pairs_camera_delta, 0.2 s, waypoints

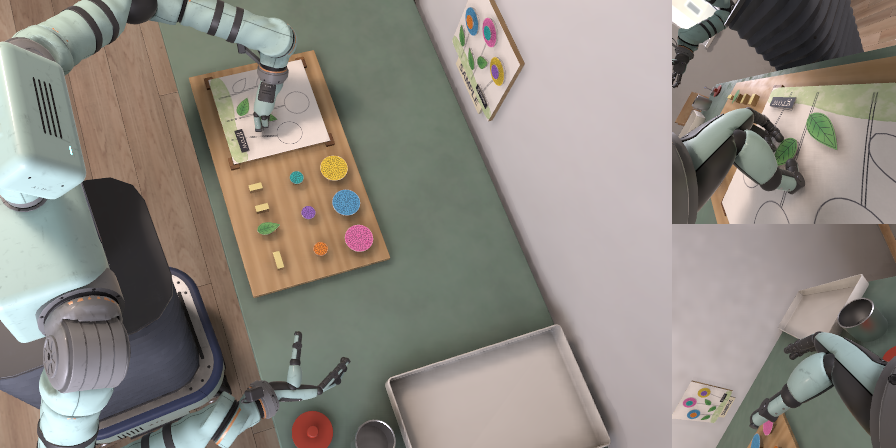R -25 220 1277, 41 -85 33, 81 51 29, 81, tips 13 -10 103, 18 89 104, 3 90 105. L -160 -236 1638, -4 30 95, 18 -93 31, 17, tips 14 -18 90, 14 -58 90, 5 -36 61. Base. Camera 1465, 9 -37 -92

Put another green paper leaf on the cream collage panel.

R: position x=+0 y=+0 z=+0 rotation rx=+0.0 ry=+0.1 rz=+0.0 | L: position x=+0 y=-1 z=+2 rotation rx=+0.0 ry=+0.0 rz=+0.1 grip=+10 thumb thumb_x=-1 thumb_y=+5 thumb_z=+0 index index_x=-2 index_y=-11 index_z=+1 middle middle_x=+0 middle_y=+0 middle_z=+1 | base forward=+0 left=+0 turn_left=+0.0
